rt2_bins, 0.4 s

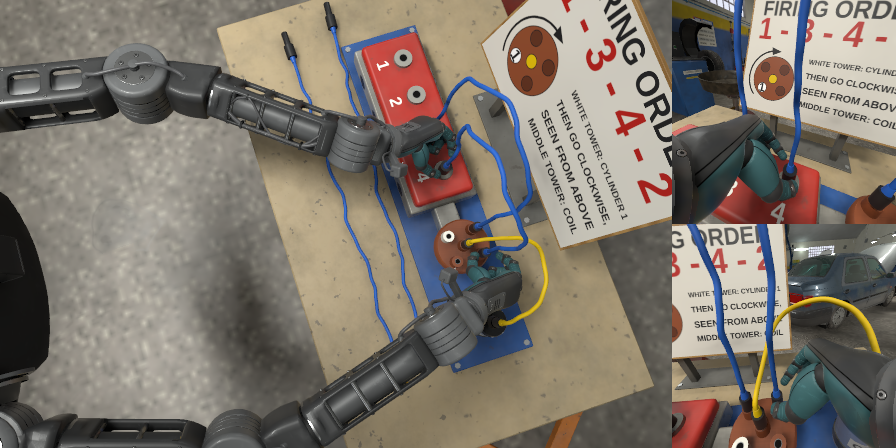R 831 -225 990, 22 56 -80, 94 -33 3, 16, tips 15 25 124, 16 69 126, 6 43 72, -10 40 66. L 819 -31 977, 38 -50 -78, -82 -57 -3, 20, tips 15 -23 124, 16 -71 125, 6 -44 74, -10 -40 66. Base. Camera 541 -216 1956, 5 14 -99, 95 -32 0

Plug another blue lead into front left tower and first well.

0 103 119 159 128 128 128 213 128 128 128 128 128 128 128 128 129 128 128 128 121 138 147 128 128 128 203 128 128 128 128 128 128 128 128 128 128 128 128 128 128 128
